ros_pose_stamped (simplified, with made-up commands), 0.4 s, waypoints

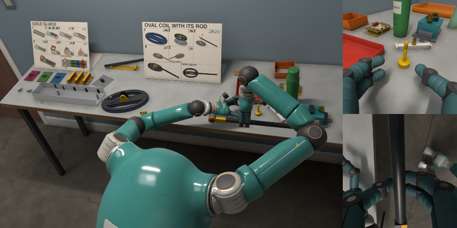R 473 -117 162, -4 9 -100, -92 -38 0, 12, tips 0 -16 144, 12 13 146, -12 13 146. L 649 -42 48, 64 -69 -34, -73 -68 1, 47, tips 0 33 145, 12 -31 147, -12 -31 146. Base. Camera -461 -550 1234, 55 47 -69, 52 -84 -16
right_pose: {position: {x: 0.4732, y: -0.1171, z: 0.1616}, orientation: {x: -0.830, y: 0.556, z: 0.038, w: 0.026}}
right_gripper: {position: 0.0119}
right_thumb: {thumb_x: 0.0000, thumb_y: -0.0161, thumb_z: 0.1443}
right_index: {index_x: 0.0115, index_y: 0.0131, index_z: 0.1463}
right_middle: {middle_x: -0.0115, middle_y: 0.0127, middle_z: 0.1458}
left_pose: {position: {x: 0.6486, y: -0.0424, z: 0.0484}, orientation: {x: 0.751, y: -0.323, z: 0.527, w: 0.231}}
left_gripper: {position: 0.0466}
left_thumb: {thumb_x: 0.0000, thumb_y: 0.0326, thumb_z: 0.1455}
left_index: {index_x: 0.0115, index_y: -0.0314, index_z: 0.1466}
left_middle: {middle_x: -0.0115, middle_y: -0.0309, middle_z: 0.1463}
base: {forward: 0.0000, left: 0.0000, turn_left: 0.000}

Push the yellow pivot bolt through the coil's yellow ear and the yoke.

right_pose: {position: {x: 0.4732, y: -0.1171, z: 0.1626}, orientation: {x: -0.830, y: 0.556, z: 0.038, w: 0.026}}
right_gripper: {position: 0.0005}
right_thumb: {thumb_x: 0.0000, thumb_y: 0.0126, thumb_z: 0.1284}
right_index: {index_x: 0.0115, index_y: -0.0108, index_z: 0.1344}
right_middle: {middle_x: -0.0115, middle_y: -0.0093, middle_z: 0.1353}
left_pose: {position: {x: 0.6767, y: -0.0887, z: 0.0226}, orientation: {x: 0.753, y: -0.320, z: 0.528, w: 0.229}}
left_gripper: {position: 0.0463}
left_thumb: {thumb_x: 0.0000, thumb_y: 0.0323, thumb_z: 0.1459}
left_index: {index_x: 0.0115, index_y: -0.0314, index_z: 0.1469}
left_middle: {middle_x: -0.0115, middle_y: -0.0310, middle_z: 0.1462}
base: {forward: 0.0002, left: 0.0001, turn_left: 0.000}
